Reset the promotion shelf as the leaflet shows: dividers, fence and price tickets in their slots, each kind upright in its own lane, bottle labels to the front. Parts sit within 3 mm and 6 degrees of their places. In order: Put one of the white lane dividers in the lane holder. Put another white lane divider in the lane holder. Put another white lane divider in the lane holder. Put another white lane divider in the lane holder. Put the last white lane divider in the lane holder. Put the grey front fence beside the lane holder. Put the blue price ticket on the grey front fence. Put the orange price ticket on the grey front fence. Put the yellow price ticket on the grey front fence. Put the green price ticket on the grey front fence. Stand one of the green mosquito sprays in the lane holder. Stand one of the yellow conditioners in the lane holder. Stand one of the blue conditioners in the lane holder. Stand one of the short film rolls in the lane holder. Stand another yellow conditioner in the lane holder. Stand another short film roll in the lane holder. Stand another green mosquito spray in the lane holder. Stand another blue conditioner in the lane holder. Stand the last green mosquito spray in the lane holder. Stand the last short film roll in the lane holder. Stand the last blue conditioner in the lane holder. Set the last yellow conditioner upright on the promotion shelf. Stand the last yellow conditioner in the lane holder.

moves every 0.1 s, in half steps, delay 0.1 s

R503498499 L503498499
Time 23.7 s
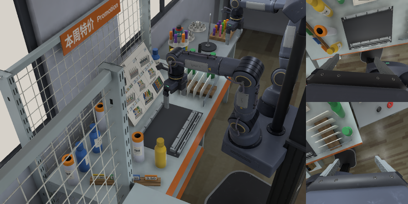C540 R603753689500600500566500575110e664683640 L515752551500600500566500575110e578682506

B502504505
B506515517
B510529532
R492498492 B514542545
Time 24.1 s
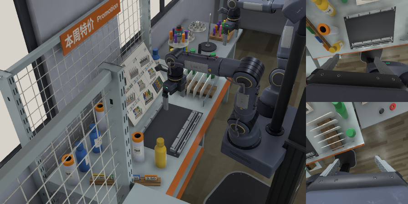C540 R596753686500600500563500577110e659683639 L512751545500600499564501577110e577682504

B517549552
B518552556
B517550555
B515543548
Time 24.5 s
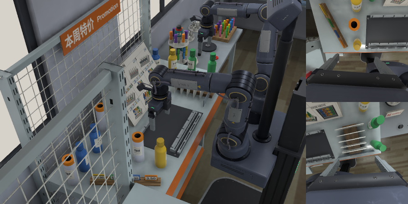C540 R556753665500600500550500587110e629683631 L496752513500600500550500586110e568682484

B511531535
B506518519
hold
L505498504
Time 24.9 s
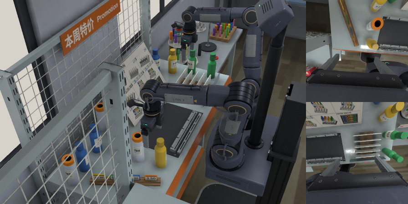C540 R536753651501600500542499591110e608683622 L490752494500600500542500591110e564682470

hold
hold
hold
hold
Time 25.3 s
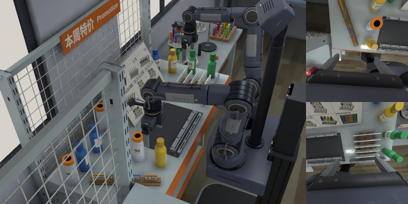C540 R537753652500600500542500591110e608683622 L490752495500600500543500591110e563682470

hold
R511500500500502500460
R517506501500508500460
R527524503500526500460
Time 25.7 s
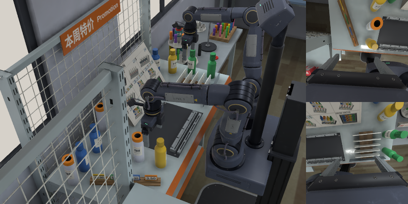C540 R538753652500600500544500590110e609683622 L490752495500600500543500590110e563682470

R535544504500542500500
R540554504500556500460
R542560504500566500460
R542564502500568500460
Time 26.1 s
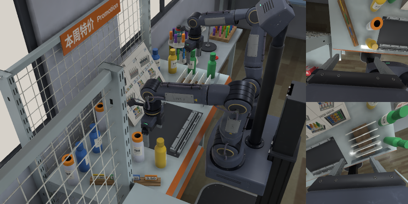C540 R544761653501600500567500574078e612683621 L490752495500600500543500590110e563682470

R542562502500568500460
R542564502500570500470
R542564504502570501500
R540562504502568501500
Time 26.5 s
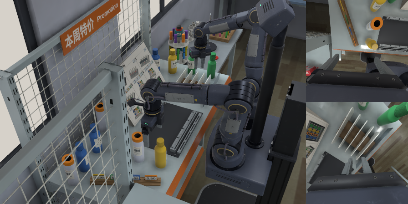C540 R554778654501600500597500523027e614683620 L490752495500600500543500590110e563682470

R540564504500568500500
R535564504500566500500
R530564502500562500500
R522556500500544500500
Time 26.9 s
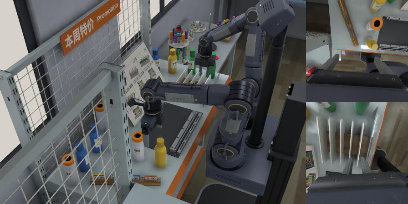C540 R562792655500600500596499472027e612683622 L490752495500600500543500590110e563682470

R511542500500522500500
R504522500
R503506499502502501500
hold
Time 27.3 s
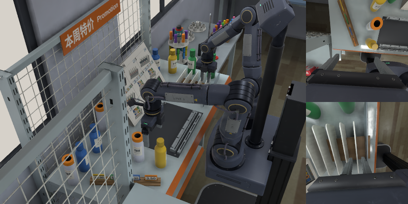C540 R564800655501600499591499458027e608684625 L490752495500600500543500590110e563682470

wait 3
R503498499
hold
R503498499
hold
hold
R502522496
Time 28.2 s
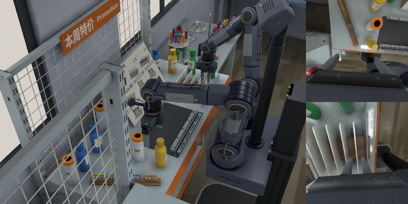C540 R564800655500600500591500458027e608684624 L490752495500600500543500590110e563682470

R500546496
R499552497
R501546498
R503526499
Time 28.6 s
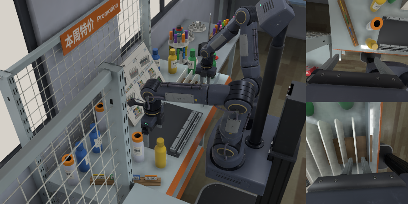C540 R563808654501600500591500458027e602686628 L490752495500600500543500590110e563682470

R503508499
hold
R501498498499500502474
hold
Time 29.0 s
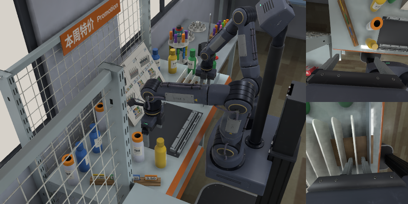C540 R564811654500600500591500458027e599688630 L490752495500600500543500590110e563682470

R503498499500500500500
hold
hold
hold
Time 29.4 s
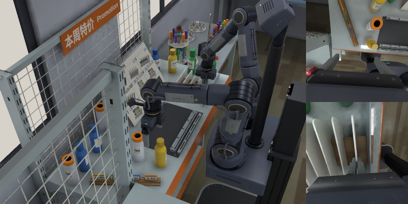C540 R564811654500600500591500458004e600688630 L490752495500600500543500590110e563682470

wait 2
R501470498
R500438496
R494410482500498500500
R482398464500494500500
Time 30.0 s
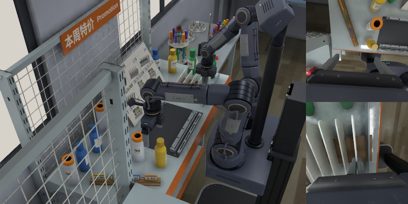C540 R563805654500600500591500458004e604685626 L490752495500600500543500590110e563682470

R468412437500484500500
R456434412500470500500
R448460396500458500500
R446480391498452499500
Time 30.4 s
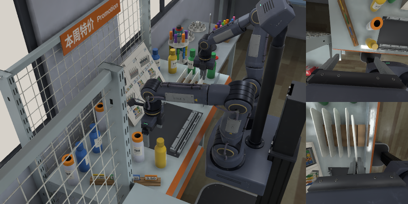C540 R558788644500600500594500466004e617682618 L490752495500600500543500590110e563682470

R442496385498450499500
R438504383498448499500
R437510385500448500500
R435512386499448502500
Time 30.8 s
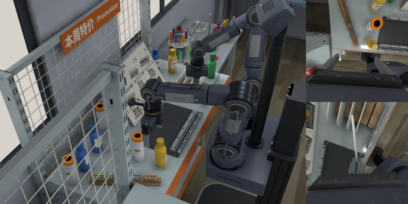C540 R544784617501600500600499506004e609682618 L490752495500600500543500590110e563682470

R433514390497450501500
R432518392497450501500
R429520395499450502500
R427522394499448502500
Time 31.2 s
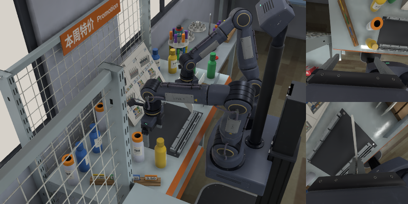C540 R529788593501600500590499543004e589684615 L490752495500600500543500590110e563682470

R427526400499450502500
R426528402499450502500e401544461
R422530400497450501500
R425532404497454501500
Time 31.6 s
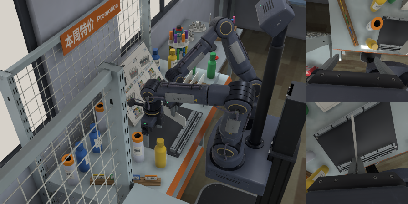C540 R513793570501600501567499574004e567691607 L490752495500600500543500590110e563682470

R431534411499462502500
R440536425499476502500
R465536455499488502500
R486534486
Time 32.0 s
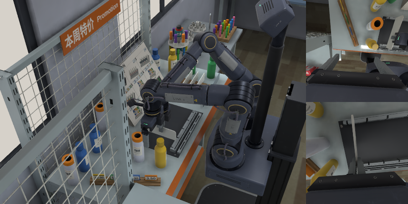C540 R498801551501600500544499590004e549703595 L490752495500600500543500590110e564682470

R496520498
hold
hold
hold
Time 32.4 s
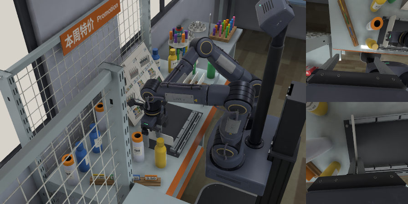C540 R496806548500600500543500590004e546707592 L490752495500600500543500590110e564682470

hold
R503498503
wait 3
R500504500
R497510501
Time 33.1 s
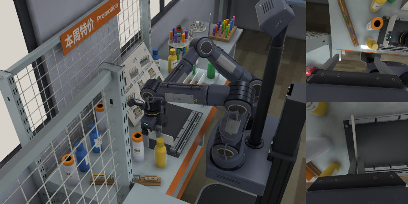C540 R496806549500600500543500590004e546706592 L490752495500600500543500590110e563682470

R499510502
R502510501
R504512502
R504510502
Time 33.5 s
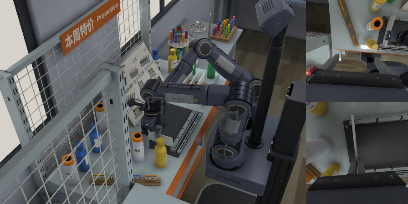C540 R495808549500600500543500590004e545708592 L490752495500600500543500590110e563682470

R502506501
hold
hold
hold
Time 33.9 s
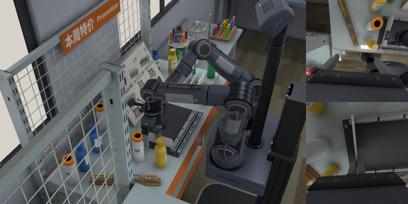C540 R495810549500600500543500590004e545709592 L490752495500600500543500590110e563682470

R504508502
R504516502500500500523
R502512501
hold
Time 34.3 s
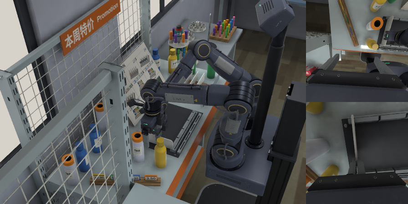C540 R495812549500600500543500590004e544709591 L490752495500600500543500590110e563682470

hold
hold
hold
hold
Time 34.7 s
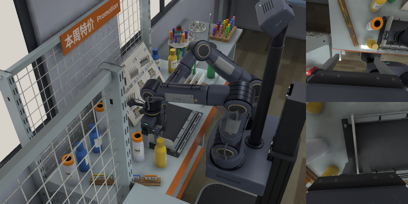C540 R495813549501600500543500590027e544710591 L490752495500600500543500590110e563682470

hold
R504470502
R505440504500502500500
R510414513499508502500e534462523
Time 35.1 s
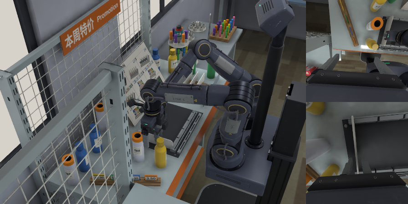C540 R495808549501600500543500590027e545708592 L490752495500600500543500590110e563682470

R519404527500514500500
R534418553500526500500
R548438576500536500500
R557464591500542500500
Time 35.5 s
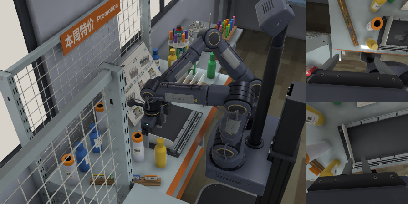C540 R500790557500600500556500583027e555698598 L490752495500600500543500590110e563682470

R564482602501546498500
R567498606501546498500
R566506608500546500500
R568510608500546500500
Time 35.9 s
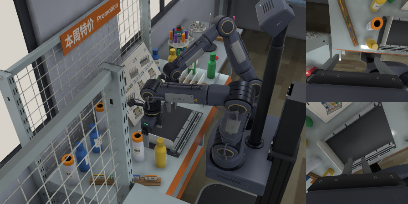C540 R514787579500600500581500559027e572689609 L490752495500600500543500590110e563682470

R564508607501546498500
R563508609501546498500
R561510608500546500500
R561510610500546500500
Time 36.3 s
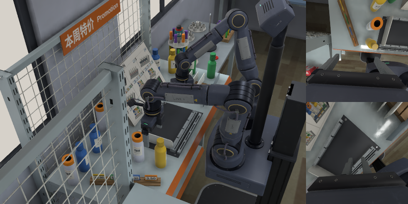C540 R527789603500600500596500528027e587685616 L490752495500600500543500590110e563682470

R559510609501544498500
R558510611501546498500
R558510611502546501500
R554510609502544501500
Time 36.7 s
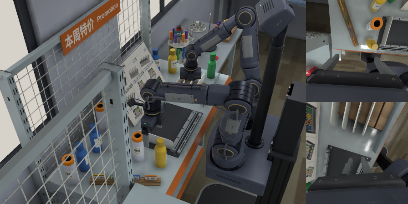C540 R538792624500600499600500497027e599684621 L490752495500600500543500590110e563682470

R554512609501544498500
R551516606501538498500
R546522593502528501500
R534526568502518501500
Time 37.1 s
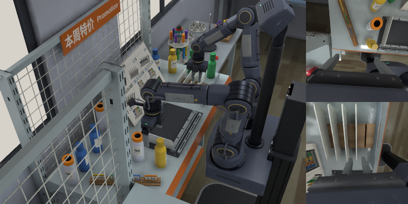C540 R551795650500600499593499463027e603684624 L490752495500600500543500590110e563682470

R522524540
R511514520e496508514
R505504504
hold
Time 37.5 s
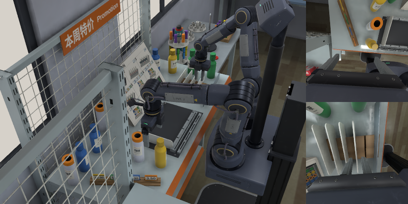C540 R555800659500600499591500458027e602686627 L490752495500600500543500590110e563682470

hold
hold
hold
R499498497500502500500
hold
